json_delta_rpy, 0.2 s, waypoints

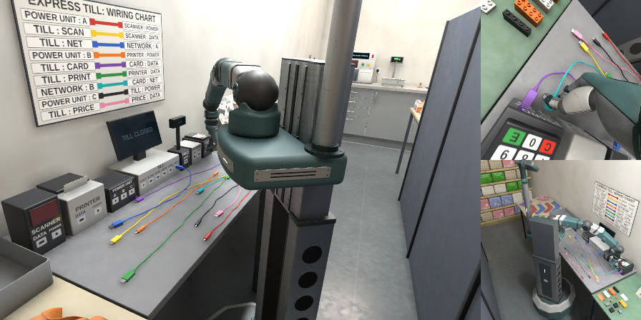R 85 -652 847, 40 -32 -86, -53 68 -50, 0, tips 49 47 117, 21 45 119, 5 37 70. Base. Camera 291 746 1343, -24 -90 -36, -97 24 5

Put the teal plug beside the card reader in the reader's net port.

{"arm": {"position": {"x": 1.3, "y": -0.8, "z": -0.2}, "rotation": {"roll": -0.1, "pitch": 0.0, "yaw": 0.1}, "thumb": {"thumb_x": -9.2, "thumb_y": 1.1, "thumb_z": 2.1}, "index": {"index_x": -0.3, "index_y": -3.6, "index_z": -2.1}, "middle": {"middle_x": 0.3, "middle_y": 0.7, "middle_z": 0.5}}}
